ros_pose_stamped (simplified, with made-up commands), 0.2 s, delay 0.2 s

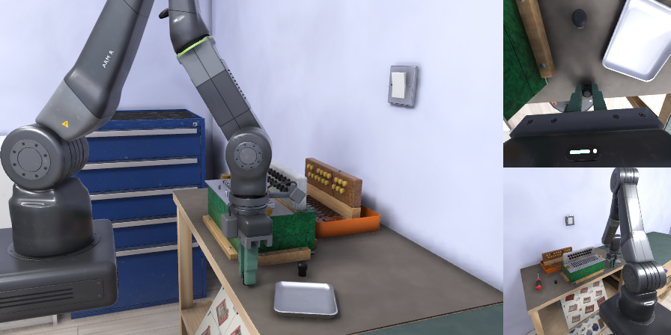R 392 -205 19, 0 0 -100, 1 -100 0, 18. Base. Camera 161 -893 387, 32 92 -23, 95 -32 1
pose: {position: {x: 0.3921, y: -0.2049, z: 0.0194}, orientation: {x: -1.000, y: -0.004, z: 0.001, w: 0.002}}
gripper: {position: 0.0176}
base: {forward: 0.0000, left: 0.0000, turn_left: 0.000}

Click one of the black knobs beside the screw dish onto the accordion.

pose: {position: {x: 0.3925, y: -0.2038, z: 0.0381}, orientation: {x: -1.000, y: -0.004, z: 0.000, w: 0.002}}
gripper: {position: 0.0000}
